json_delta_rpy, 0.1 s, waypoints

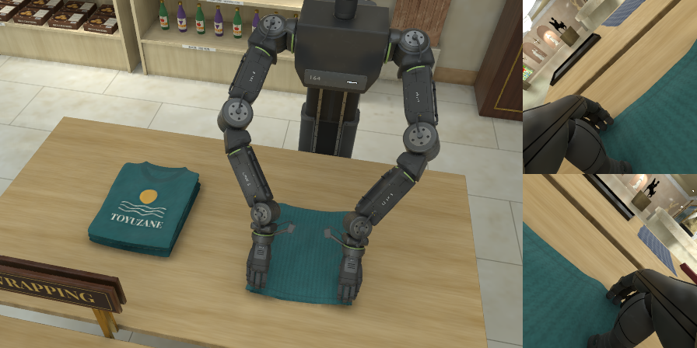R 651 -126 831, 0 0 -100, 100 1 0, 52, tips 13 7 105, 18 72 105, 3 72 105, -11 72 102, -23 74 92. L 646 105 831, 0 0 -100, -100 -1 0, 52, tips 12 -7 104, 18 -72 105, 3 -72 105, -10 -72 102, -23 -70 93. Base. Camera 1426 0 2055, -69 -12 -71, -19 98 1

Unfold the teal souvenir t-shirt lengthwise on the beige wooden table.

{"right": {"position": {"x": -0.1, "y": 0.4, "z": -2.4}, "rotation": {"roll": 0.0, "pitch": -0.1, "yaw": 0.0}, "thumb": {"thumb_x": -0.1, "thumb_y": -0.2, "thumb_z": -0.5}, "index": {"index_x": -0.3, "index_y": 0.1, "index_z": -0.5}, "middle": {"middle_x": 0.0, "middle_y": 0.1, "middle_z": -0.2}, "ring": {"ring_x": 0.2, "ring_y": -0.1, "ring_z": -0.2}, "little": {"little_x": 0.3, "little_y": -0.6, "little_z": -0.3}}, "left": {"position": {"x": -0.3, "y": 0.1, "z": -2.9}, "rotation": {"roll": 0.4, "pitch": 0.1, "yaw": -0.4}, "thumb": {"thumb_x": 0.1, "thumb_y": -0.1, "thumb_z": 0.0}, "index": {"index_x": -0.3, "index_y": 0.1, "index_z": -0.1}, "middle": {"middle_x": 0.5, "middle_y": 0.5, "middle_z": -0.3}, "ring": {"ring_x": 0.1, "ring_y": 0.8, "ring_z": -0.2}, "little": {"little_x": -0.6, "little_y": -3.5, "little_z": -1.2}}, "base": {"forward": 0.0, "left": 0.2, "turn_left": 0.0}}
